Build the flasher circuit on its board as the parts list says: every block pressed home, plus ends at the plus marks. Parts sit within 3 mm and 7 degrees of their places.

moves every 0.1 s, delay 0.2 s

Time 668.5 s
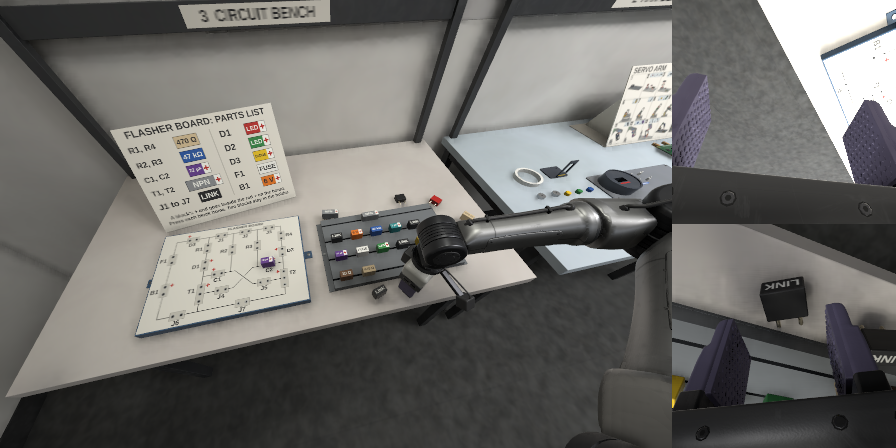C551 R549632308500600500426500432045e627564301 L360574268500600501543500590094e369548189 E475552

R500520500
R500516500
R500508500
R500502500500500500460
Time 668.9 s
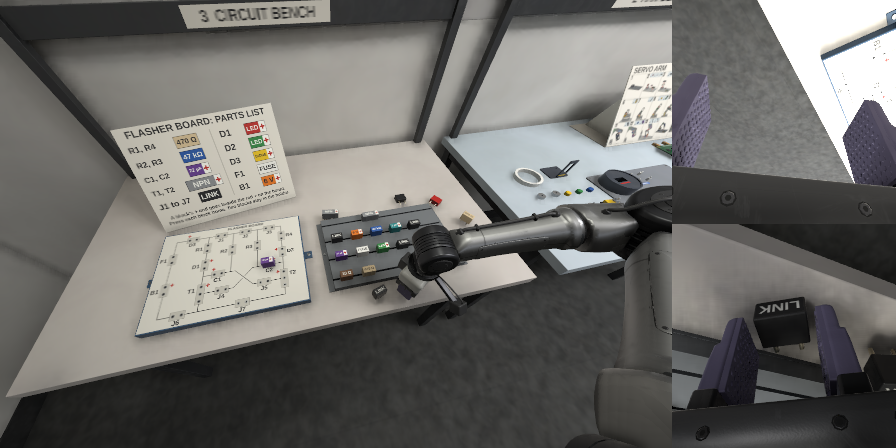C551 R549640308500600500426500433042e625567303 L360574268500600501543500590094e369548189 E475552

R500500500500500500460
R500500500500500500460
hold
R500500500500500500463
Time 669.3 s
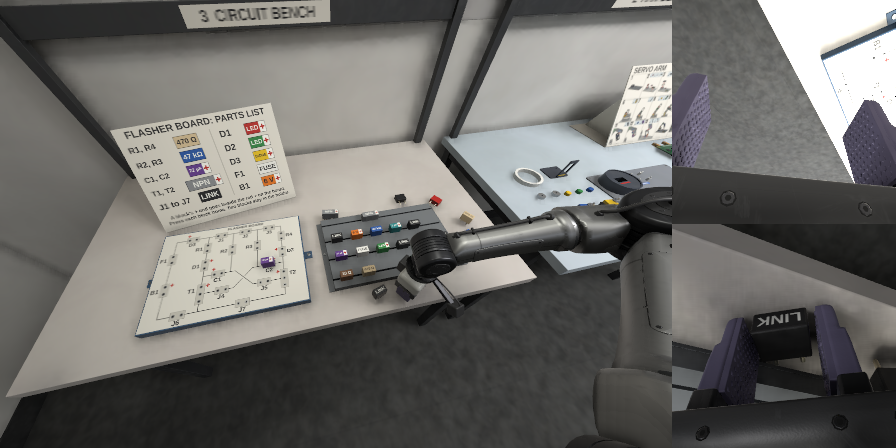C551 R549641308500600500426500433041e625567303 L360574268500600501543500590094e369548189 E475552

hold
R500499500
R500493501
R500485501
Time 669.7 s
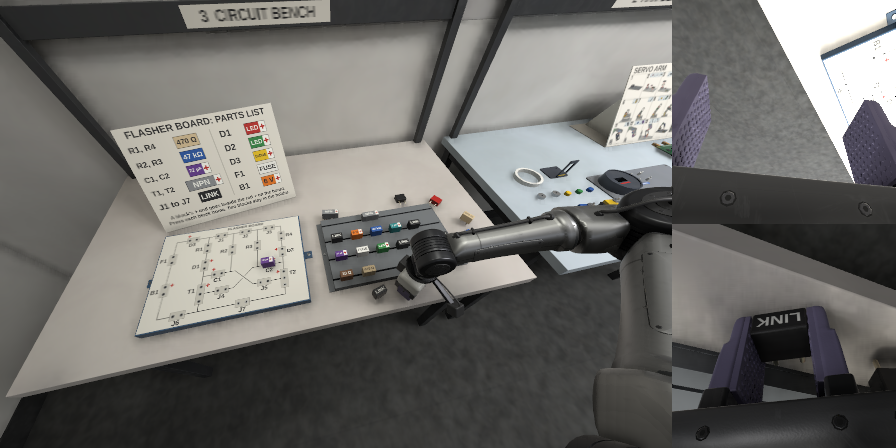C551 R549641308500600500426500433032e625567303 L360574268500600501543500590094e369548189 E475552

R501471501500501500500
R506462502500503500500e510485490
R524463508500507500500e527491475
R544474514500510500500e540502460
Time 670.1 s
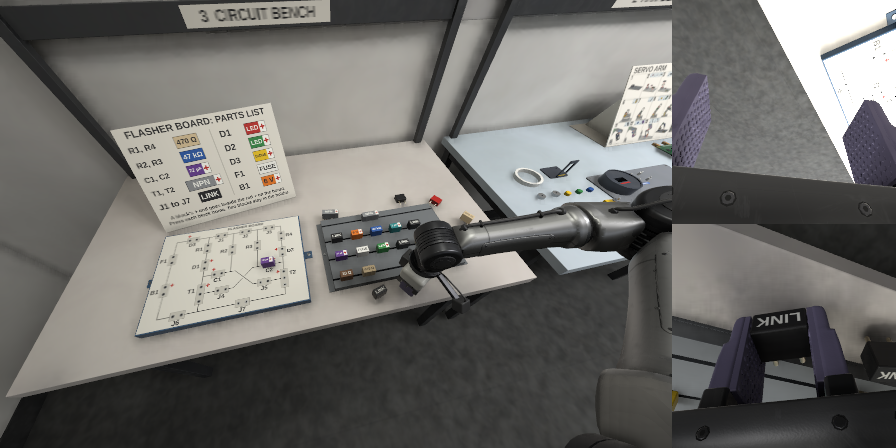C551 R549632309500600500426500433032e627566301 L360574268500600501543499590094e369548189 E475552

R559487517500512500500
R564496519500514499500
R565500520500514499500
R566501521500514499500
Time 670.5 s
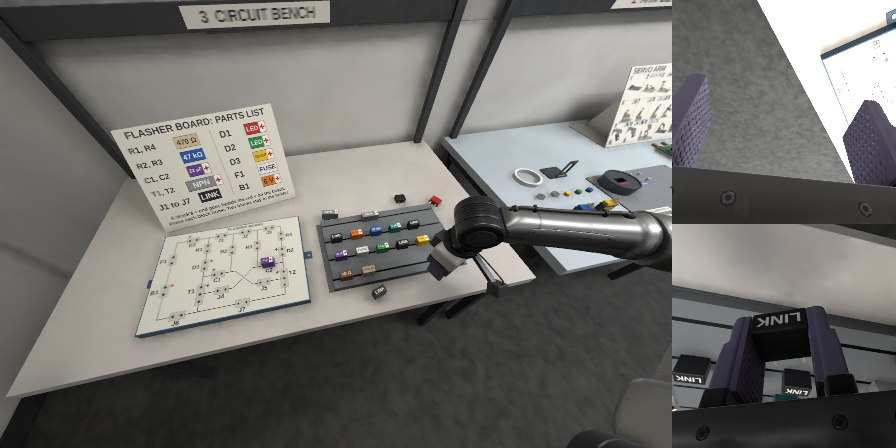C551 R571623315500600500415500447032e645568282 L360574268500600501543499590094e369549189 E475552

R566501520500514500500
R567502520500514499500
R565506520500513499500e510512472
R559513518500513499500e507509479
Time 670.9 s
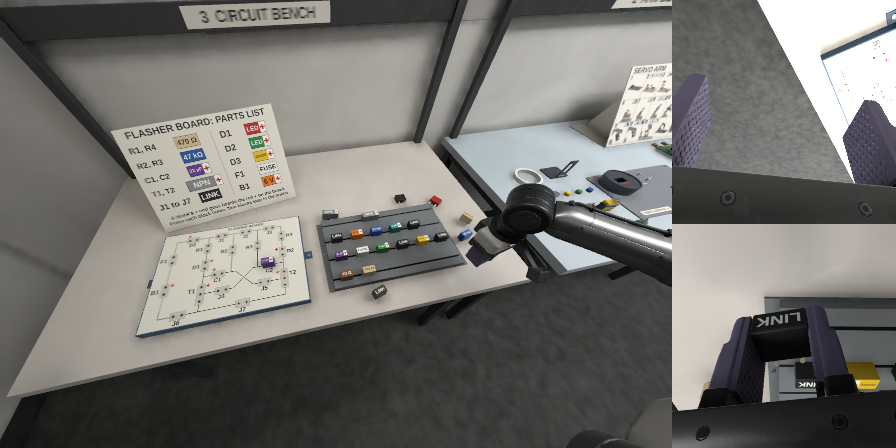C551 R598623324499600500406499465032e654574264 L360574268500600501543499590094e369549189 E475552

R539527512501510499500e503506489
R519538506501506499500e500501499
R505534502e499500503
R501522501
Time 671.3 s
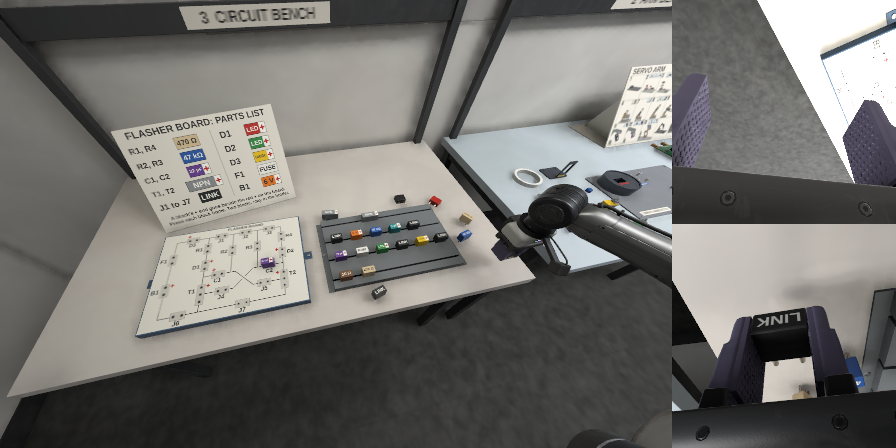C552 R615636328500600500403500478032e656580258 L360577266500600501543499591094e370551187 E475552

R500510500500500500500
R501504500
hold
hold
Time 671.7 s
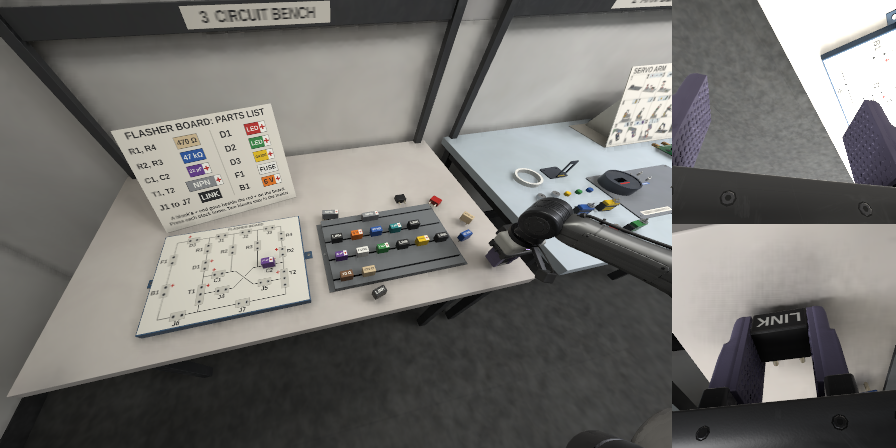C551 R615639329500600500402500479032e655577260 L360574268500600501543500590094e369549189 E475552

hold
R500502500
R500504499
R500505499
R500505499
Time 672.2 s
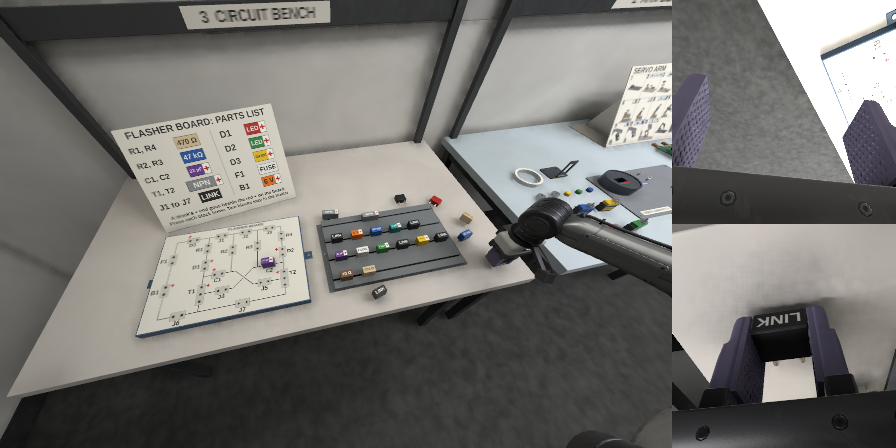C551 R615640329500600500402500479032e655577260 L360574268500600501543500590094e369549189 E475552

hold
hold
hold
R500500500500500500510
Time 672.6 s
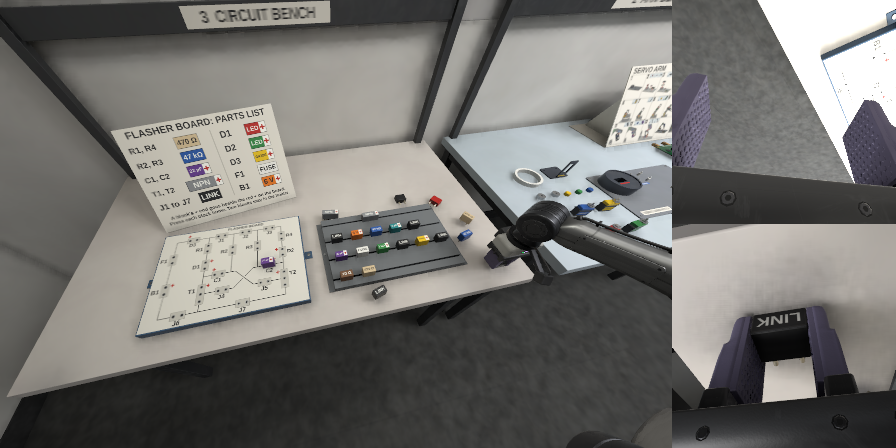C551 R615641329500600500402500479032e655577260 L360574268500600501543500590094e369549189 E475552

hold
hold
hold
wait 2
R500499500
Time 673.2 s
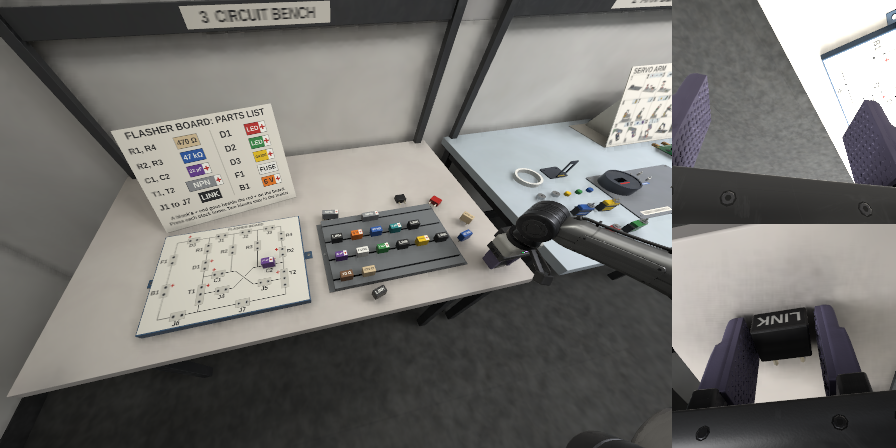C551 R615641329500600500402500479042e655577260 L360574268500600501543500590094e369549189 E475552

R500493500
R500484501502500500500
R500473501505500501500
R500466499511500503513
R501465494520500505500e509519457
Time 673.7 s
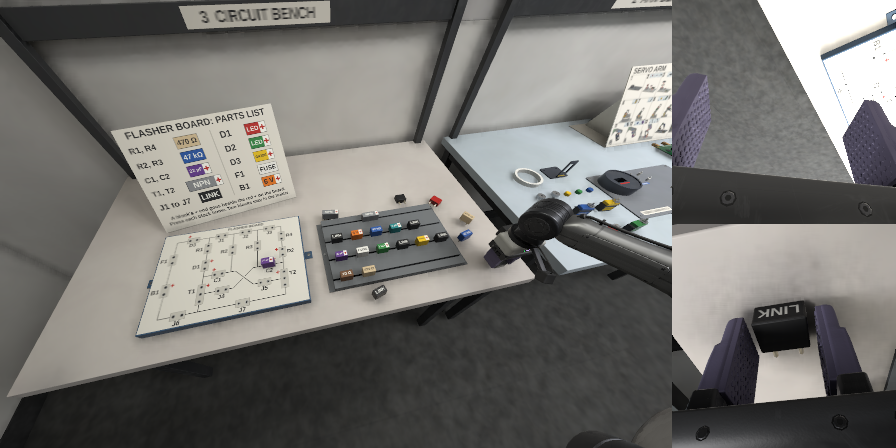C551 R615637329500600502402500479042e656577257 L360574268500600501543499590094e369549189 E475552

R503473488526500506500e508528443
R503492482524500505500
R503509482518500504500
R502516489
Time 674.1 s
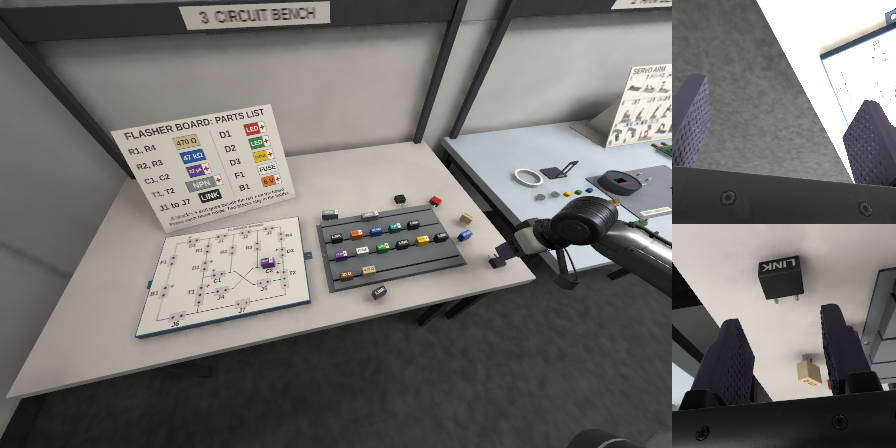C552 R616627325493595531402500478055e659588237 L360577266500600501543499591094e370551187 E475552

R501513496503500501500
R501507500
hold
R500501500
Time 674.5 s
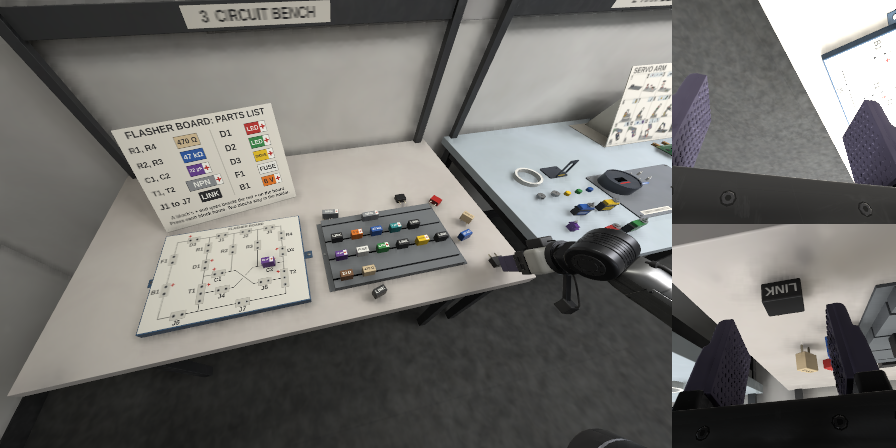C551 R616629322491591541402500479055e658588230 L360574268500600501543500590094e369549190 E475552

hold
R500502501499500500492
R499506503497500499500
R499511505496500499500
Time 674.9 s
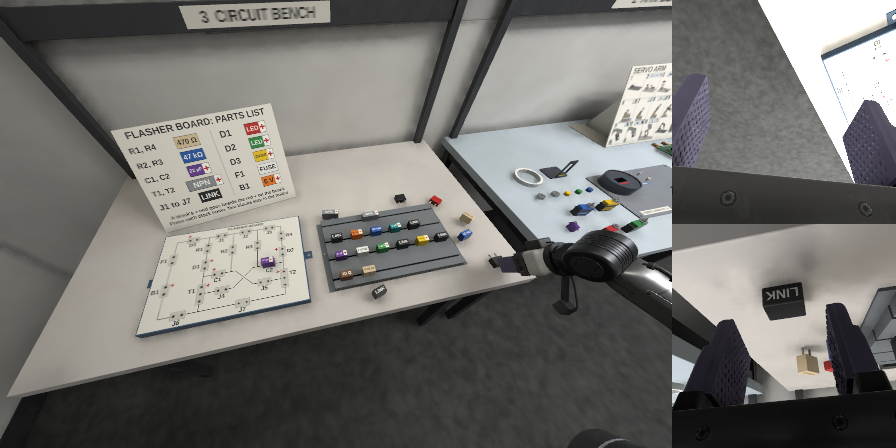C551 R616630322491591541402500479055e658588230 L360574268500600501543500590094e369549189 E475552

R498517508495500499500e500497517
R498520508495501499500e499497519
R498518507496500499500e499498516
R499513505e500498509
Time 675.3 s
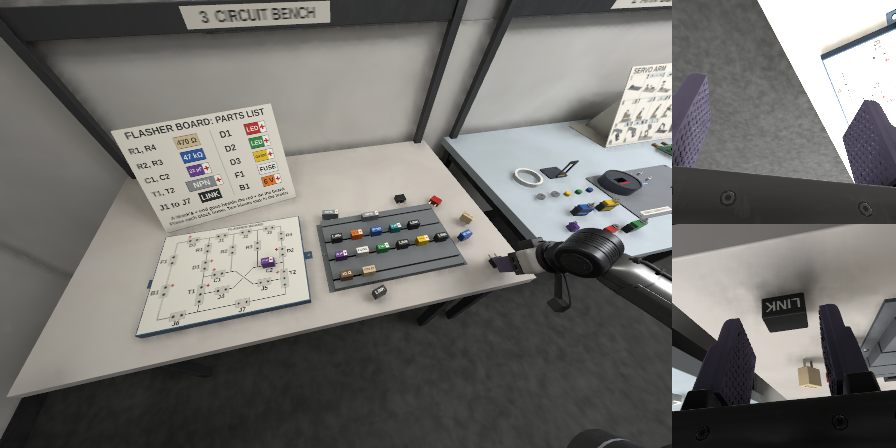C551 R616636324492593536402500479047e658587237 L360574268500600501543500590094e369549189 E475552

R500506502500500500500
R500502500500500500460
R500500500500500500460
R500500500500500500460
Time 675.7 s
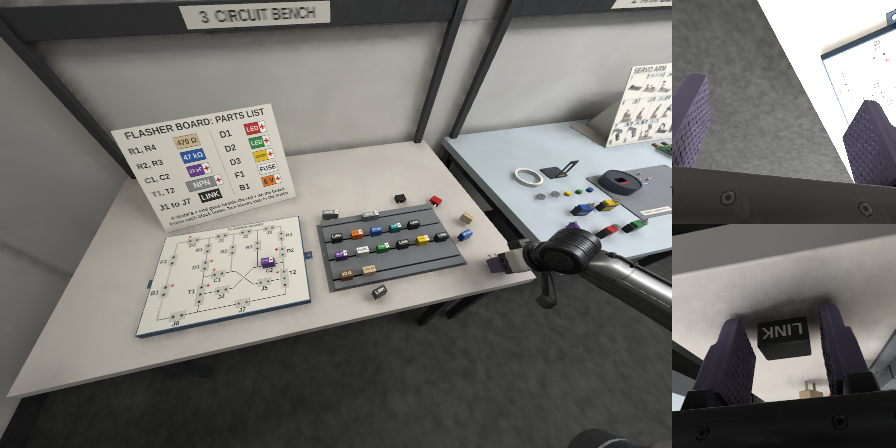C551 R616640326493594533402500479047e658586239 L360574268500600501543500590094e369549189 E475552

hold
R500500500500500500460
R500500500500500500466
hold
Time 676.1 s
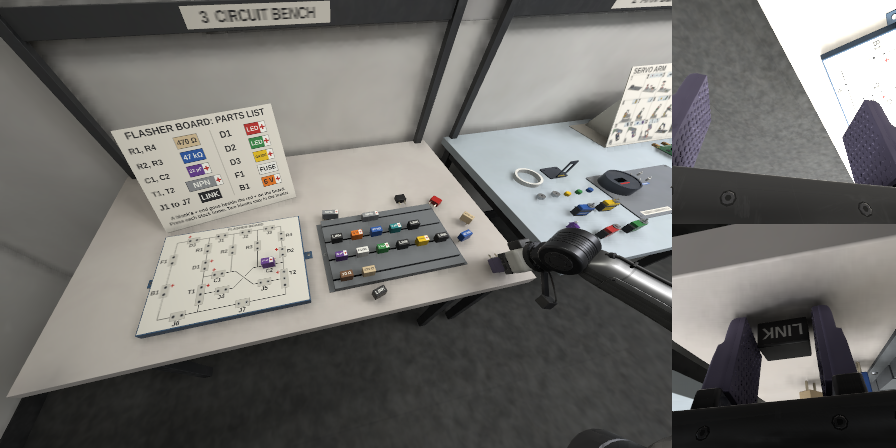C551 R616640326493594533402500479033e658586239 L360574268500600501543500590094e369549189 E475552

hold
R500498500
R500491500
R500480500
R499466501499499500500e500500500
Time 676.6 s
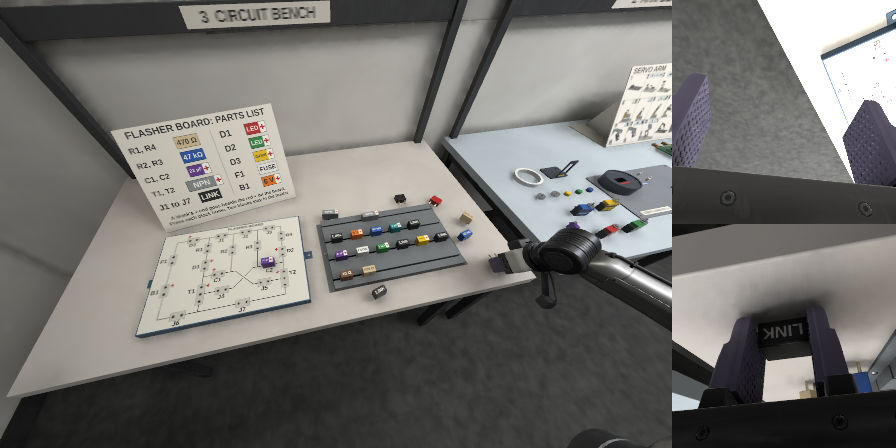C551 R616639326493594533402500479032e658586239 L360574268500600501543500590094e369549189 E475552

R494457504497495499500
R477460514493486498500
R459471524489476495500
R446485532486468493500
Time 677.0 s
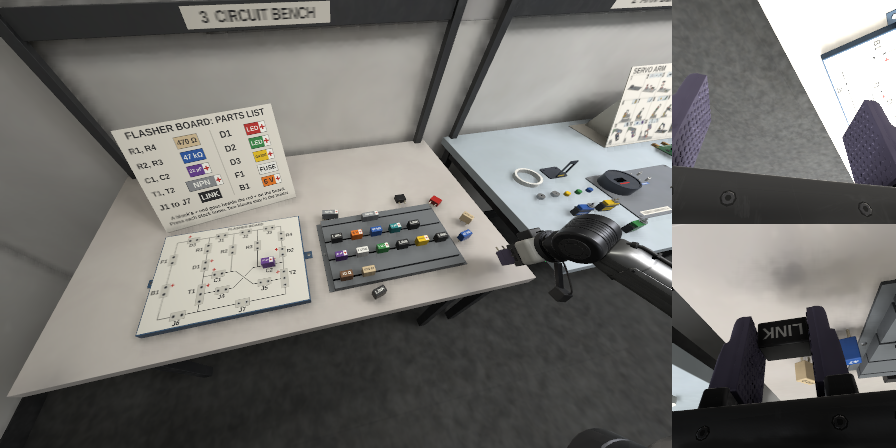C552 R614628326492595530404500474032e659586244 L360577266500600501543500591094e370551187 E475552

R441495534485465491500
R440500534486464489500
R441500533488463487500e445465581
R440500531490463485500e437469574
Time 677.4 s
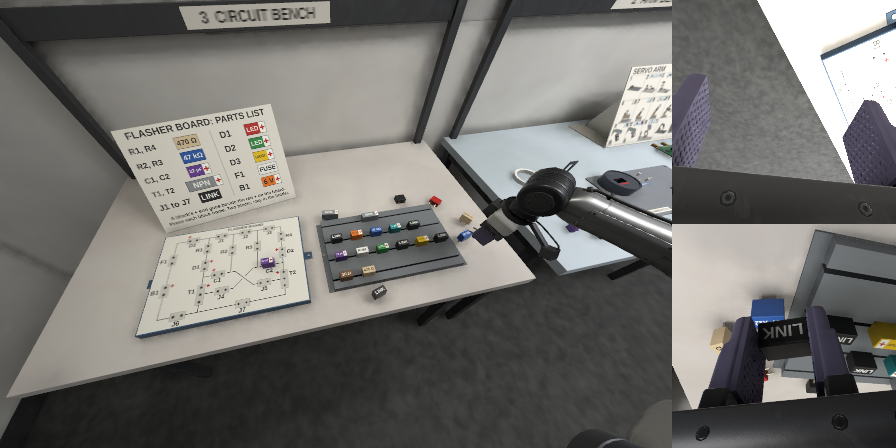C552 R592622339494600507425500434032e647571279 L360577266500600501543500591094e370551187 E475552

R439498528492463483500
R436500521494463482500
R434500513496463482500
R433499504499463482500e426486536
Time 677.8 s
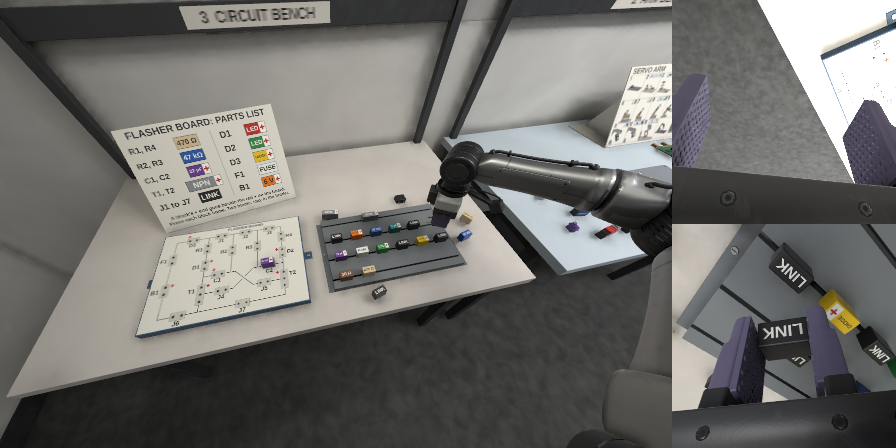C552 R570622350513599495464500407032e626562301 L360576266500600501543500591094e370551187 E475552

R433499496501464482500e428485527
R434498488504463482500e432486519
R436499481506463483500e434489513
R437498474508463484500e436488507
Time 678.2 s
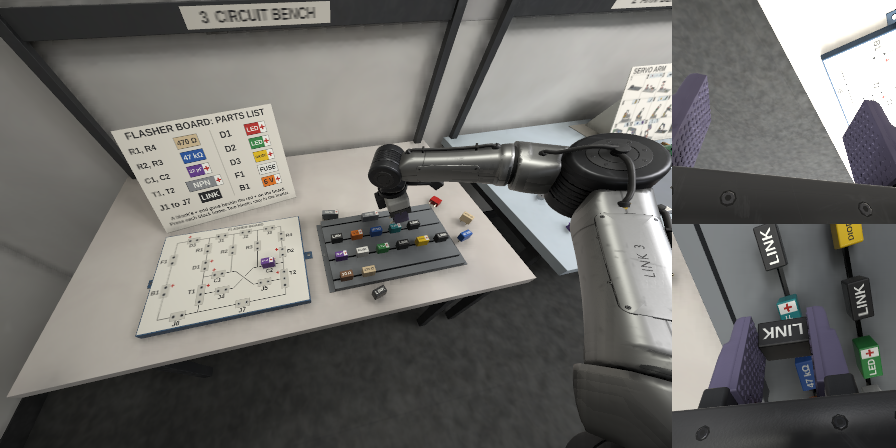C552 R543622352539592507516500401032e596556317 L360577266500600501542500591094e370551187 E475552

R438497470510464485500e435487502
R438498469513464486500
R438498468514463488500
R437498468515463490500
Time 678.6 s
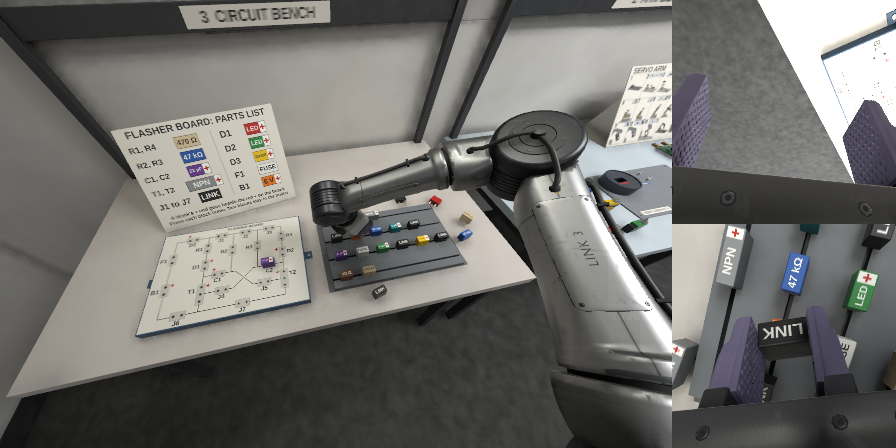C551 R513618342547576545569500427032e561547321 L360574268500600501543500590094e369549189 E475552

R436497468516463492500
R434497467518463495500e439493480
R434497466518464497500e442492476
R435497465516467499500
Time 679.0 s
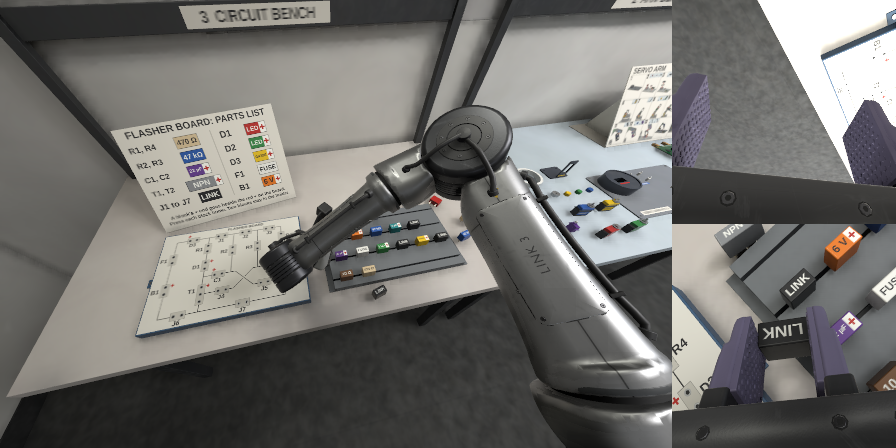C551 R486617329523556580596500473032e536545315 L360574268500600501543500590094e369549189 E475552

R441501467513473500500
R452511473509482501500
R467521481505491501500
R483522491
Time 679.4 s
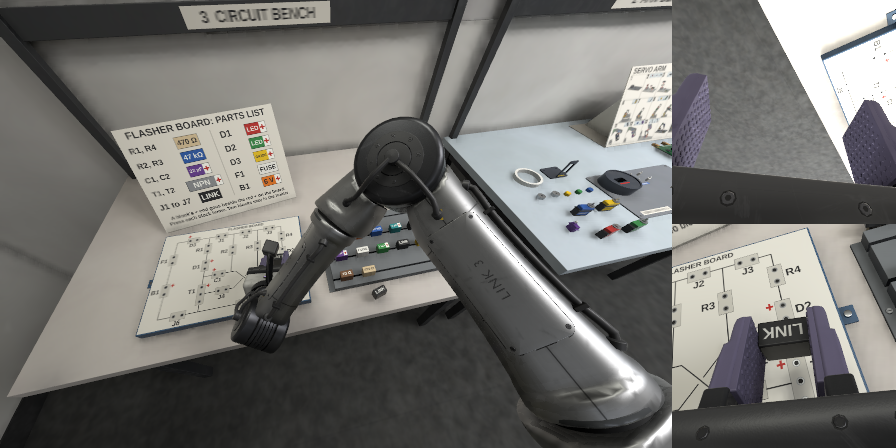C552 R464619315488538592599500513032e520547306 L360577266500600501543500591094e370551187 E475552

R495518498500499501500
hold
hold
R500500500
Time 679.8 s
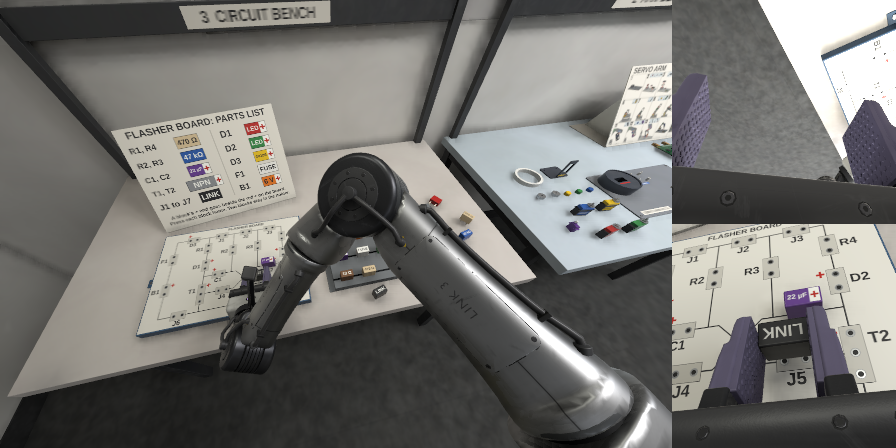C552 R454628310480534592598500521032e511555302 L360576266500600501543500591094e370551187 E475552

hold
R500501500
R500503501
R500505501
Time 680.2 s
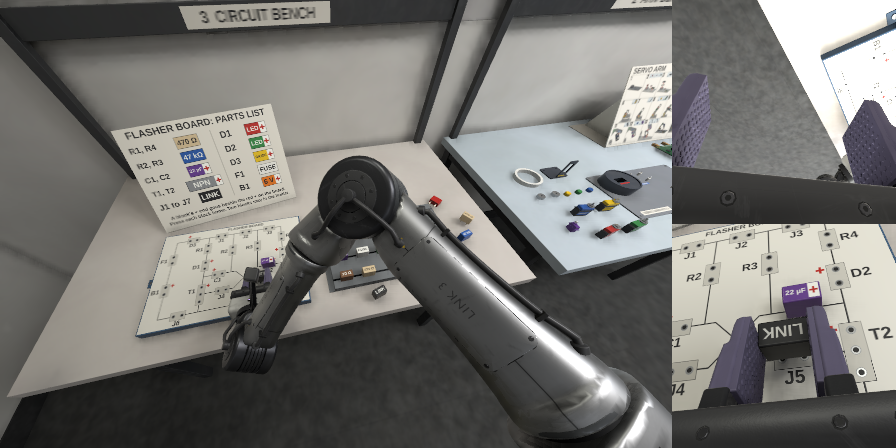C552 R454628310480534592598500521032e511555302 L360576266500600501543500591094e370551187 E475552

R500506501
R500506500
R500506500
R500506500
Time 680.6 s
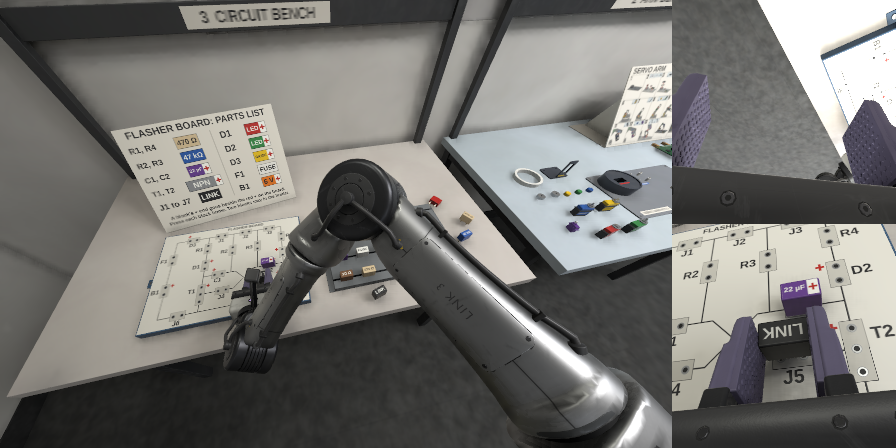C552 R454630310480534592598500521032e511557302 L360576266500600501542500591094e370551187 E475552

R500506500e502508503
R500506500e503510504
R500506500e502509503
R500506500e501508502
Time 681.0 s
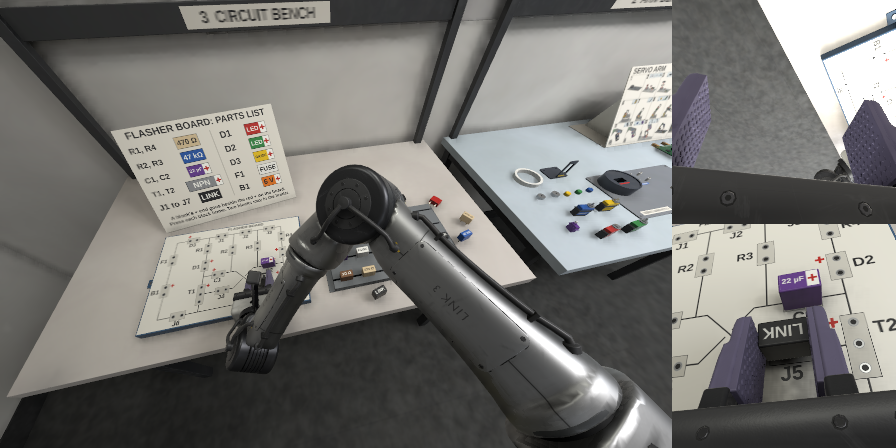C552 R454632310480534592598500521032e511560303 L360577266500600501542500591094e370551187 E475552

R500506500e501508502
R500507500e500508501
R500509500e499508500 L500500500
R500512500e499509500
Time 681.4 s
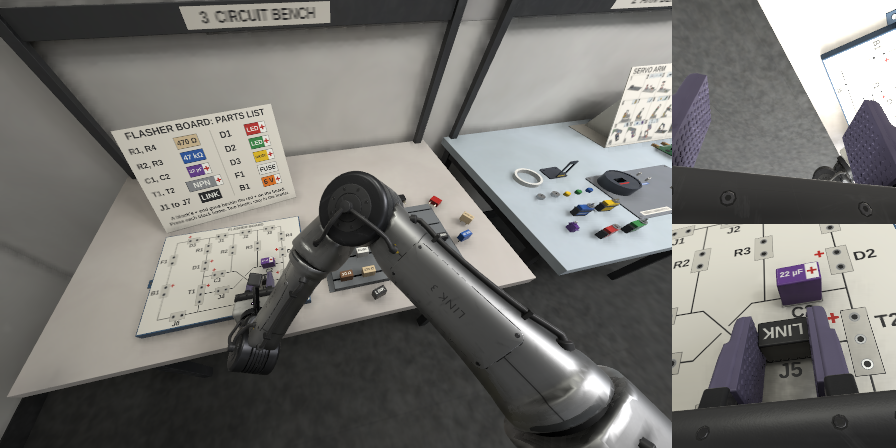C552 R454634310480533592598500521032e511563303 L360577266500600501543499591094e370551187 E475552

R500513500e499510500
R500500499499500500500e500500500 L500500499
R500500500
hold
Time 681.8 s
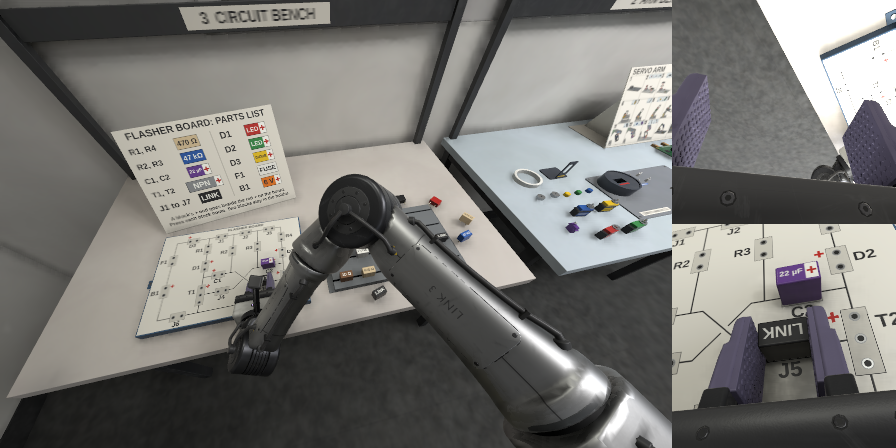C552 R454634310480531593598500521032e511564303 L360577266500600501542499591094e370551187 E475552

hold
hold
R500500499499500500500
R500500500499500499510
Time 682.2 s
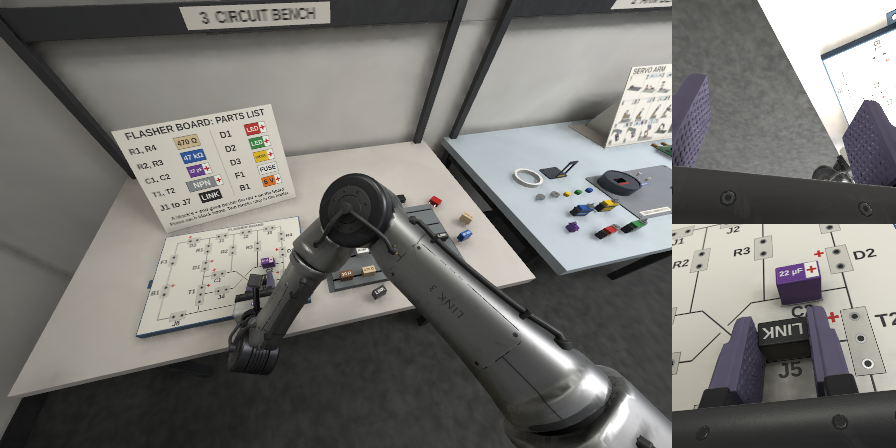C552 R454634310480533592598500521032e511563304 L360577266500600501543500591094e370551187 E475552

hold
hold
hold
hold
R500500500499500500500
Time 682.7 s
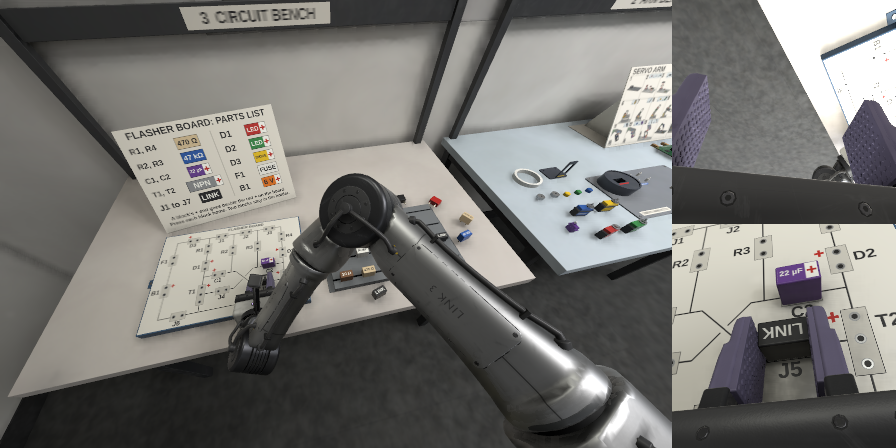C552 R454634310480533592598500521039e511563304 L360577266500600501543500591094e370551187 E475552

R500498500
R500491500
R503483500499500500500
R514473500497502499500
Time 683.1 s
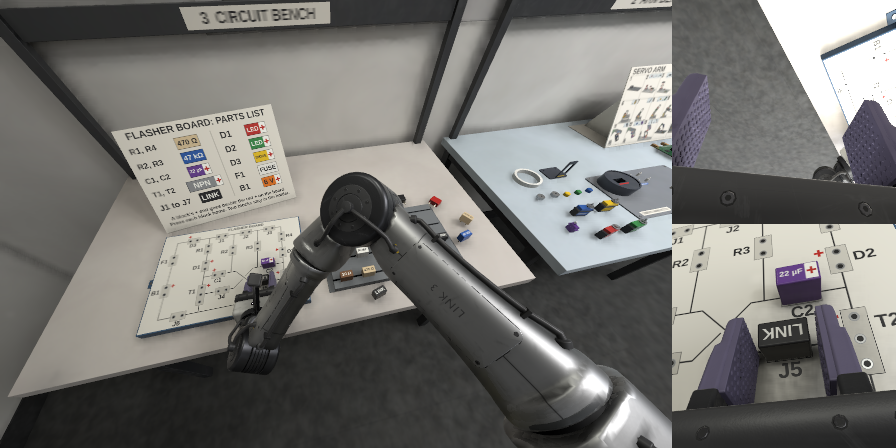C552 R454634310480534592598500521042e511563304 L360577266500600501543500591094e370551187 E475552

R530471499492508499492
R551481499482520499500
R566497496471531500500e550500526
R574504494465537503500e559498525
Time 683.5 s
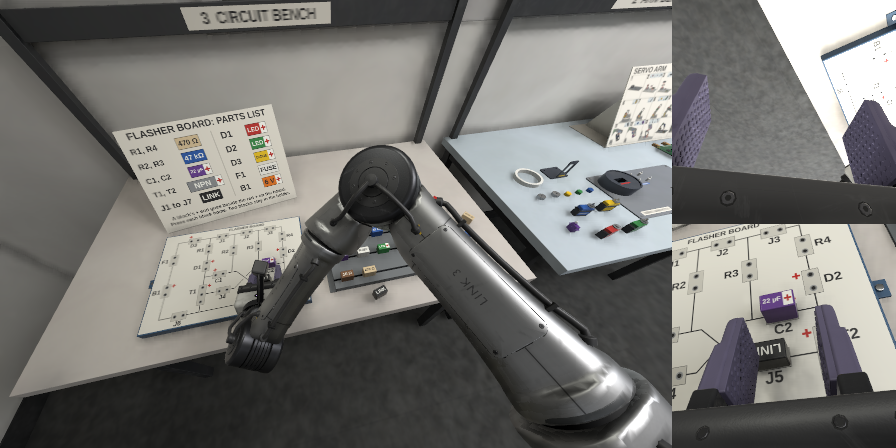C552 R466623310492546589600501508039e523555309 L361577266500600501543499591094e370551187 E475552

R575505492463540507500e573498525
R576505491463541513500e591506523
R574505490466540518500
R569504490470539521500
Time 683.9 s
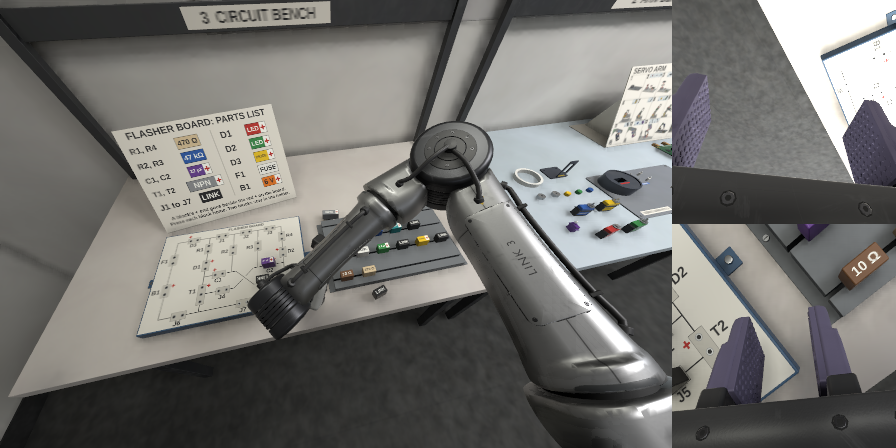C552 R496624307524584549589502455034e552555320 L360577266500600501542499591094e370551187 E475552

R561504491475536522500
R550506493481529520500e597527482
R538508495488521516500
R524511498494513509500
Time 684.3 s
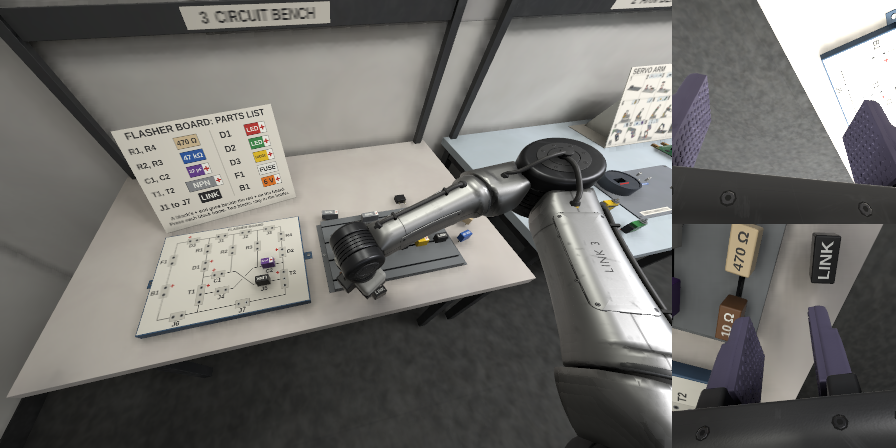C552 R519625304512599510560501420034e586561320 L360577266500600501542499591094e370551187 E475552

R512512499497506504500
hold
R501502500
hold
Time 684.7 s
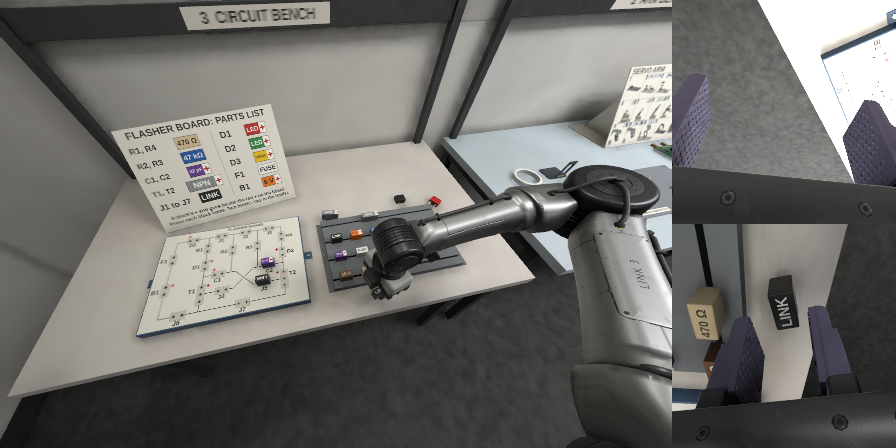C552 R528630303500600500546500411034e608569313 L360577266500600501543499591094e370551187 E475552

hold
R500506500
R500513500500499500494
R501518500
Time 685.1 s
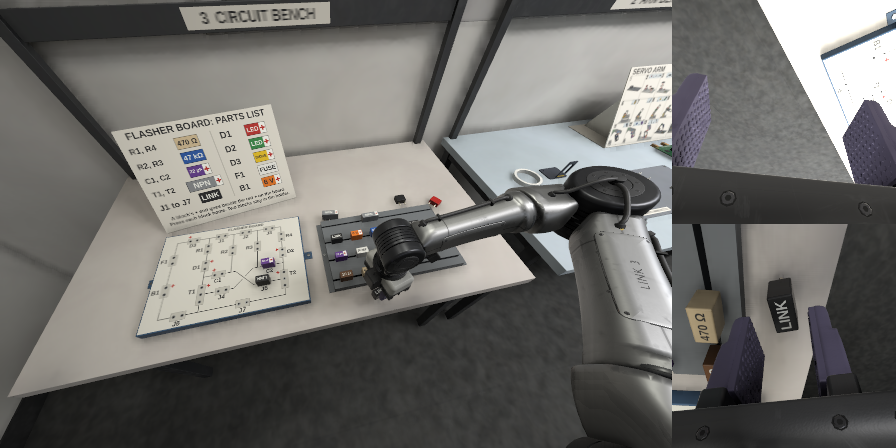C552 R528631303500600500546500411034e608569313 L360577266500600501542500591094e370551187 E475552

R501518500
R500514501
R500509500
R500504500
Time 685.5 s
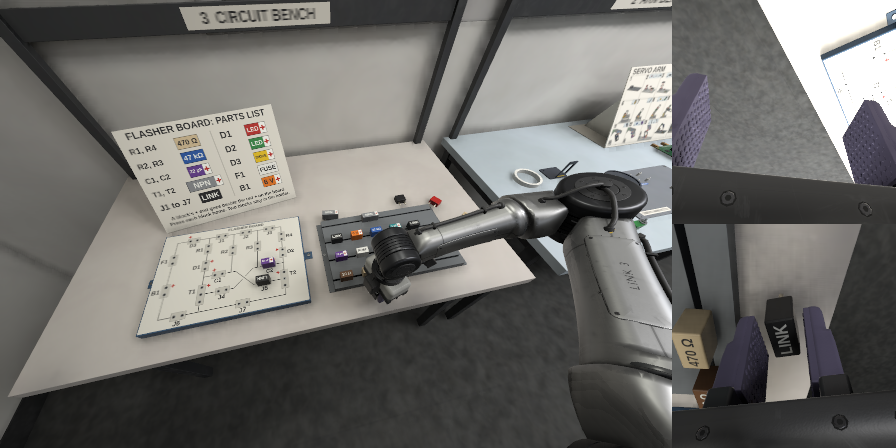C552 R528637303500600500547500412028e607572313 L360577266500600501543500591094e370551187 E475552

R500502500500499500472
hold
R500500500
hold
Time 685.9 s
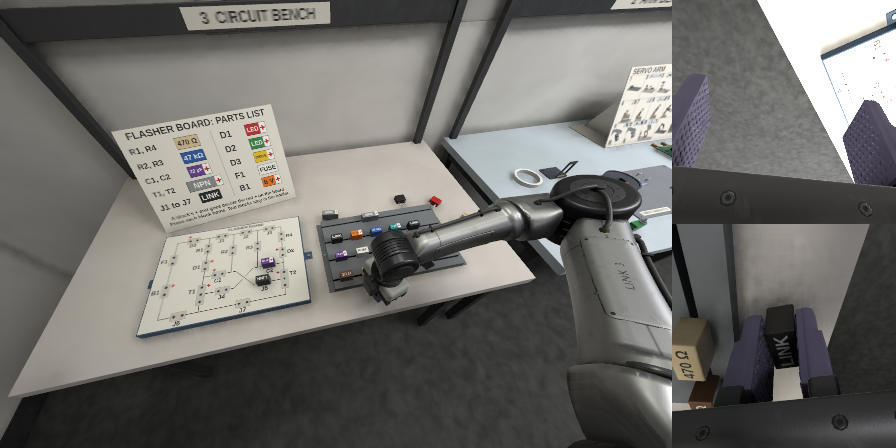C552 R528639303500600500548500412018e607574314 L360577266500600501543500591094e370551187 E475552

R500499500
R500493500
R499485500
R491474500
R480467501500501500500e483480508
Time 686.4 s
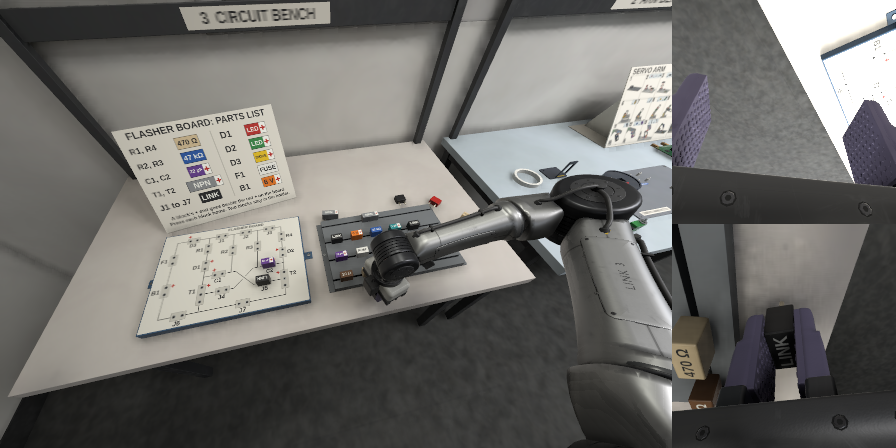C552 R528638303500600500548500412017e607573314 L360577266500600501543500591094e370551187 E475552

R460473501500503500500e460482515 Le500500500
R443484501500504500500e441489519
R433495501500505500500e432498518
R431497501500506501500e429498512
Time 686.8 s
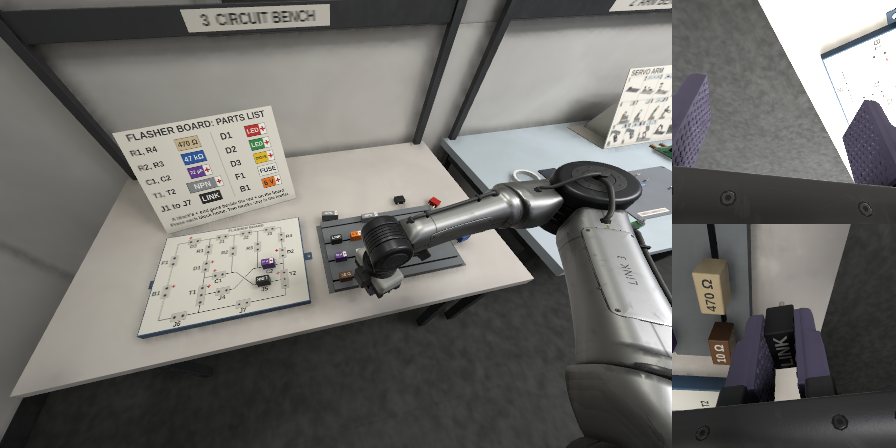C552 R517627303500600500545500411017e592567319 L360579266500600501543500591094e370553187 E475552

R431500501500507501500
R432501501500507500500
R431501501501507500500
R431501501501506501500
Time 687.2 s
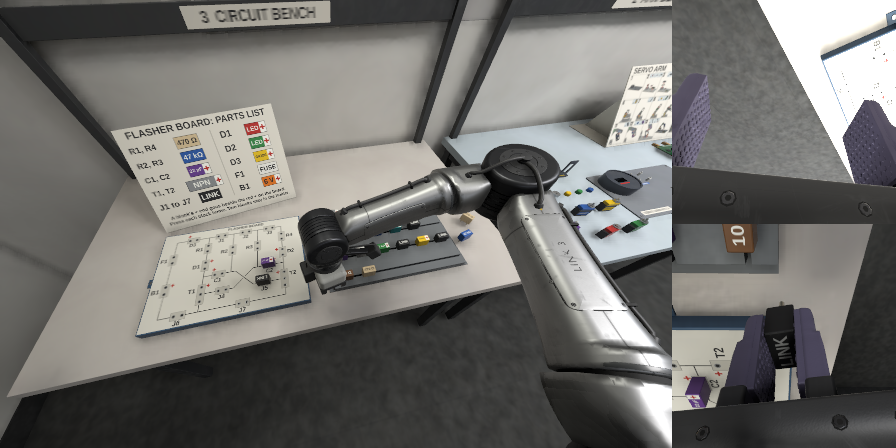C551 R488622305501600500537499407017e563563323 L360574268500600501543500590094e369549189 E475552

R431500501501506501500e436501487
R432500502500507501500
R432500502500507501500
R434503502500506501500
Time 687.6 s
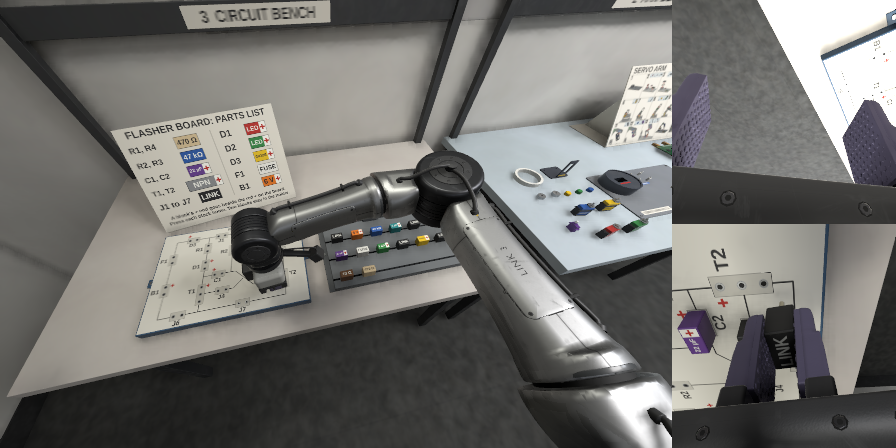C551 R460622305501600500528500404017e536564318 L360574268500600501543500590094e369548189 E475552

R441507502501504501500
R452512502e454509472
R471515502
R487515502
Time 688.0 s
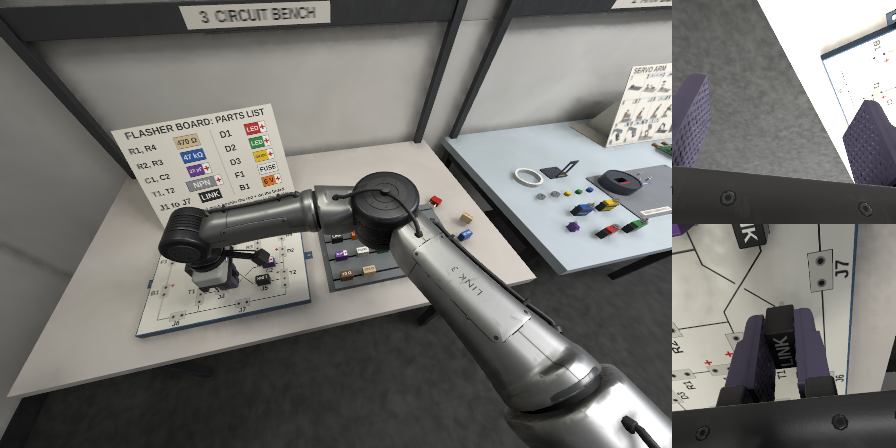C551 R436623306500600499521499402017e517568310 L360574268500600501543500590094e369549189 E475552

R498511502
hold
hold
hold
